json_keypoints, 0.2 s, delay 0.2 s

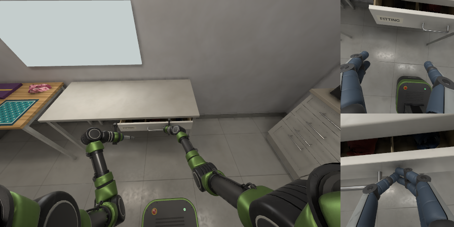R 710 -18 738, 68 -1 -73, -1 -100 0, 0, tips 0 -4 145, 12 4 146, -12 5 146. L 526 299 893, 44 -1 -90, -1 -100 0, 120, tips 0 69 145, 12 -68 146, -12 -68 147. Base. Head -3 49. Camera 111 -3 1606, 66 -3 -75, -5 -100 0
{"right": {"points": [628.9, -17.1, 826.3, 710.5, -8.2, 738.2, 710.3, -28.2, 738.3], "thumb": [0.0, -3.6, 144.5], "index": [11.5, 4.3, 146.3], "middle": [-11.5, 5.2, 146.3]}, "left": {"points": [473.6, 299.8, 1000.7, 525.5, 229.1, 892.9, 526.3, 369.3, 892.5], "thumb": [0.0, 69.2, 145.2], "index": [11.5, -68.3, 146.4], "middle": [-11.5, -67.9, 146.8]}, "base": [0.0, 0.0, 0.000], "head": [-0.049, 0.849]}

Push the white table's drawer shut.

{"right": {"points": [653.3, -17.4, 823.7, 738.7, -8.1, 739.2, 738.5, -28.1, 739.2], "thumb": [0.0, -1.9, 143.9], "index": [11.5, 3.0, 146.1], "middle": [-11.5, 4.8, 145.5]}, "left": {"points": [473.8, 299.7, 1000.5, 525.7, 228.5, 892.7, 526.5, 369.6, 892.3], "thumb": [0.0, 69.5, 145.2], "index": [11.5, -68.3, 146.1], "middle": [-11.5, -68.5, 147.2]}, "base": [0.0, -0.1, 0.000], "head": [-0.051, 0.851]}
